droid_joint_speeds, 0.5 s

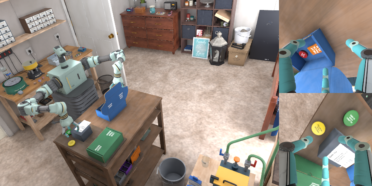R joints 117 63 -112 94 -114 111 72, 478 -420 957, 0 1 -100, -18 98 1, 74, tips 0 -45 147, 39 22 147, -39 22 146. L joints 99 37 -90 99 -105 98 119, 505 125 952, 0 -24 -97, 4 97 -24, 114, tips 0 65 147, 56 -32 146, -56 -32 147. Torso joints 282. Base. Camera 1627 -947 2053, -51 62 -60, 83 55 -13

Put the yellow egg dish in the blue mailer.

[0.00, 0.06, -0.01, -0.12, -0.03, 0.04, 0.05, 0.48, 0.000, 0.000, 0.000, 0.000, 0.000, 0.000, 0.000, 0.000, 0.000, 0.00, 0.00, 0.00, 0.00, 0.00, 0.00, 0.00, 0.20, 0.000, 0.000, 0.000, 0.000, 0.000, 0.000, 0.000, 0.000, 0.000, 0.000, 0.000, 0.000, 0.000]
